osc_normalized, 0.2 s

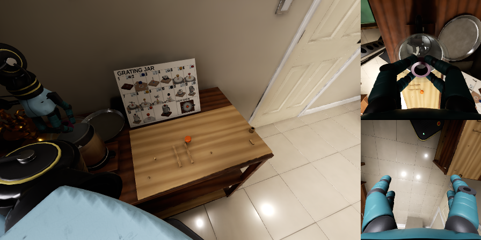R 365 -298 491, 0 0 -100, 48 88 0, 112, tips 19 -66 131, 19 66 131, -19 66 131, -19 -66 131. L 158 515 267, 2 -1 -100, 70 72 0, 12, tips 19 14 130, 19 -14 130, -19 -16 131, -19 16 130. Base. Head 33 49. Camera 117 43 627, 55 36 -75, 54 -84 0

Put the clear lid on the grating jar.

[0.000, 0.000, 0.000, 0.000, 0.000, 0.000, -1.00, 0.000, 0.000, 0.000, 0.000, 0.000, 0.000, 0.000, 0.000, 0.000, 0.000, 0.000, 0.000, 0.000, 0.001, -0.010, 0.000, 0.000, 0.000, 1.00, 0.000, 0.000, 0.000, 0.000, 0.000, 0.000, 0.000, 0.000, 0.000, 0.000, -0.001, -0.006, 0.000, 0.000, 0.000, 0.000, 0.000]
